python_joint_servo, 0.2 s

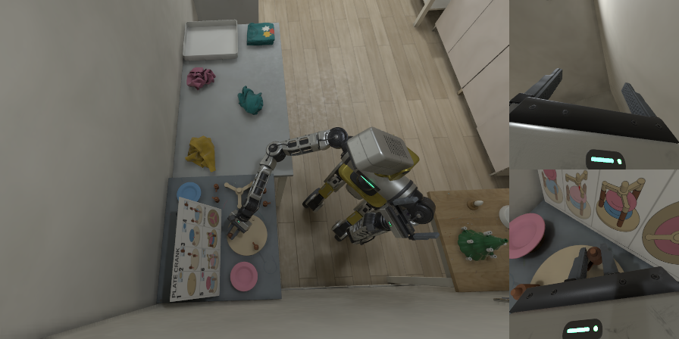R joints 60 40 -66 70 -138 37 33, 690 -265 910, 79 10 -61, 13 -99 0, 24. L joints 36 -14 -23 138 34 26 129, 222 179 1440, -19 31 93, 19 94 -28, 110. Torso joints 429. Base. Camera 691 -27 2233, -23 -30 -93, -75 66 -3
right.servo_j([1.039, 0.691, -1.153, 1.225, -2.415, 0.647, 0.571])
right.gripper.move(0.024)
left.servo_j([0.629, -0.239, -0.399, 2.413, 0.592, 0.456, 2.258])
left.gripper.move(0.110)
torso.move(0.429)
base.move(0.000, 0.000, 0.000)

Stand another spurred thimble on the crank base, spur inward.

right.servo_j([1.038, 0.690, -1.152, 1.228, -2.420, 0.649, 0.575])
right.gripper.move(0.046)
